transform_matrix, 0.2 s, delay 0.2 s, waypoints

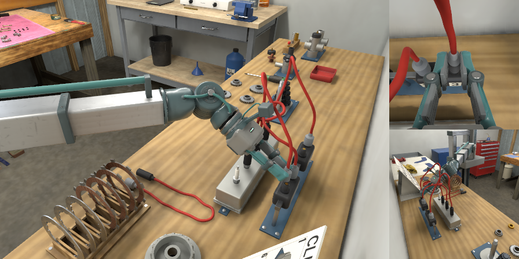R 496 -831 1003, -16 -85 -50, -98 19 0, 15. Base. Camera -3 -822 1438, 76 30 -58, 37 -93 0
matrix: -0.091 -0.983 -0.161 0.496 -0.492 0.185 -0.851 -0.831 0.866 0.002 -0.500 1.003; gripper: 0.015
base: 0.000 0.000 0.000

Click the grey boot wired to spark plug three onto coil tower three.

matrix: -0.092 -0.983 -0.160 0.496 -0.491 0.185 -0.851 -0.836 0.866 0.000 -0.500 1.003; gripper: 0.000
